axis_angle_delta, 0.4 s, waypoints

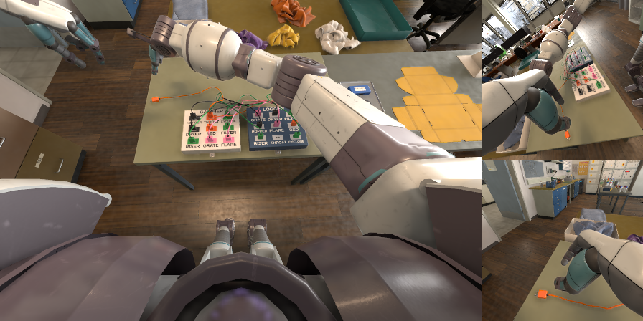R 751 386 177, -8 52 -85, 99 13 -1, 19, tips 22 31 153, 22 86 155, 8 54 93. L 554 461 353, 0 1 -100, -26 96 1, 19, tips 21 -31 153, 22 -86 155, 9 -55 93. Base. Head 0 69. Camera 91 -1 696, 37 0 -93, 0 -100 0

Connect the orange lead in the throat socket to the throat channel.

right position: 0.1 0.0 -0.1; rotation: 0.85 0.52 0.05 0.1; gripper: 1.9; thumb: 0.0 0.0 0.0; index: 0.0 0.0 0.0; middle: 0.0 0.0 0.0
left position: 0.1 0.0 -0.1; rotation: 0.51 0.84 -0.16 0.2; gripper: 2.0; thumb: 0.0 0.1 0.1; index: 0.0 0.0 0.0; middle: 0.0 0.0 0.0
base: -0.3 -0.5 2.4
